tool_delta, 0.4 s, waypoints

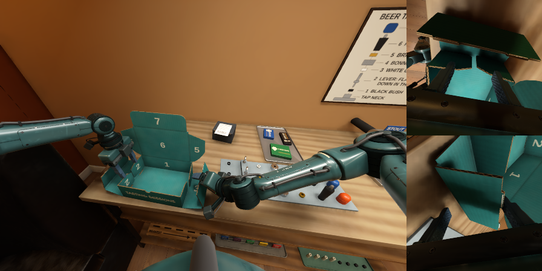R 6 455 312, -46 66 59, -75 -65 15, 90. L -306 432 370, 10 99 0, 18 -2 98, 68. Base. Camera 513, 0 59 81, 100 0 0

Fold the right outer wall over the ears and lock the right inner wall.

R500551504500500500500 L502502512501500500504
